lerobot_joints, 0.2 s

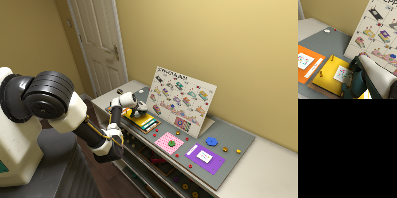R joints 10 13 86 -5 -64 58, 509 -356 850, 17 22 -96, 64 -77 -6, 34, tips 15 13 110, 15 81 111, 6 43 74, -10 40 65, -21 39 59. Torso joints 440. Base. Camera -392 -430 1558, 83 -1 -56, -6 -99 -8
{"j1.pos": 10.0, "j2.pos": 12.9, "j3.pos": 86.0, "j4.pos": -5.2, "j5.pos": -63.7, "j6.pos": 58.4, "grip.pos": 36, "thumb_x.pos": 15.4, "thumb_y.pos": 13.2, "thumb_z.pos": 110.5, "index_x.pos": 15.0, "index_y.pos": 81.3, "index_z.pos": 111.2, "middle_x.pos": 6.2, "middle_y.pos": 43.5, "middle_z.pos": 73.6, "ring_x.pos": -10.2, "ring_y.pos": 40.0, "ring_z.pos": 65.3, "little_x.pos": -21.4, "little_y.pos": 39.1, "little_z.pos": 58.7, "t1.pos": 439.5, "forward.pos": 0.0, "left.pos": 0.0, "turn_left.pos": 0.0}

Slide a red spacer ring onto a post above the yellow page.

{"j1.pos": 10.0, "j2.pos": 13.8, "j3.pos": 90.2, "j4.pos": -4.1, "j5.pos": -68.0, "j6.pos": 57.9, "grip.pos": 36, "thumb_x.pos": 15.4, "thumb_y.pos": 13.1, "thumb_z.pos": 110.5, "index_x.pos": 15.0, "index_y.pos": 82.0, "index_z.pos": 111.3, "middle_x.pos": 6.5, "middle_y.pos": 43.2, "middle_z.pos": 74.1, "ring_x.pos": -10.3, "ring_y.pos": 40.1, "ring_z.pos": 65.6, "little_x.pos": -21.5, "little_y.pos": 39.2, "little_z.pos": 59.5, "t1.pos": 439.6, "forward.pos": 0.1, "left.pos": 0.0, "turn_left.pos": 0.0}
